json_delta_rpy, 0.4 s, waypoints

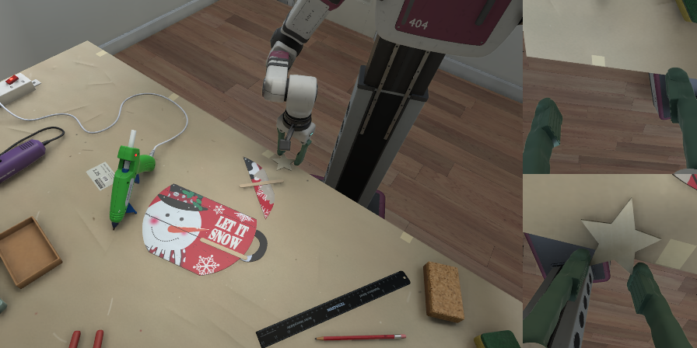R 217 -246 9, 0 0 -100, -39 -92 0, 39. L 532 383 157, 0 0 -100, 0 -100 0, 100. Camera 850 -210 710, -61 -11 -79, -25 97 6

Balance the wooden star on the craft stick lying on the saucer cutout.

{"right": {"position": {"x": 3.4, "y": -1.5, "z": 12.9}, "rotation": {"roll": 0.0, "pitch": 0.0, "yaw": -1.3}, "grip": 0.29}, "left": {"position": {"x": -0.1, "y": 0.1, "z": 0.0}}}
